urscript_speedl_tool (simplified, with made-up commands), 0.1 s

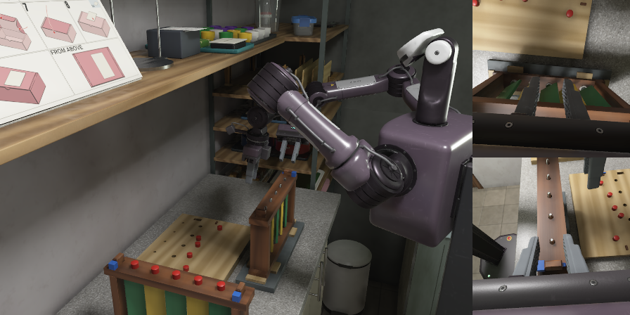R 173 541 1354, -27 65 -71, -94 0 35, 30. L 46 563 1249, -13 99 4, 35 0 94, 30. Base. Camera 828, 0 37 93, 100 0 0

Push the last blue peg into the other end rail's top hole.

right: speedl(in_tool([0.153, 0.000, 0.178, -0.01, -0.28, -0.01]), a=5)
right: rq_move(184)
left: speedl(in_tool([0.101, -0.196, 0.093, -0.03, -0.09, 0.01]), a=5)
left: rq_move(186)
set_base([0.000, 0.000, 0.00])
